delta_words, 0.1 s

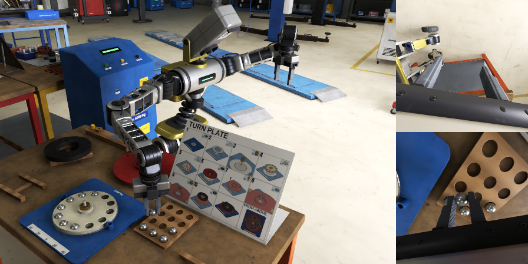R -140 732 876, 0 100 -1, 98 0 22, 23. L 390 477 1476, 0 100 0, 54 0 -84, 70. Base. Camera 793, 1 45 89, 100 -1 0

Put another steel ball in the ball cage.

R left 53 up 5 away 31 tipaway 0 close 7 L right 0 B500500500
